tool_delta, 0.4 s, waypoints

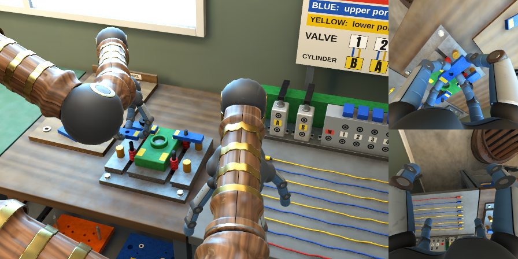R 71 730 658, 0 100 0, -34 0 94, 195, tips 0 -110 179, 109 0 179, 0 109 179, -109 0 179. L -227 819 1071, 0 100 0, -95 -1 32, 86, tips 0 53 178, 22 0 178, 0 -53 178, -22 0 178. Base. Camera 952, -2 61 79, 100 3 0

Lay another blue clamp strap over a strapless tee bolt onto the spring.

R500501500500500500500 L510490506501501502485t500485496i479500488m500521494r519500489 B500500500
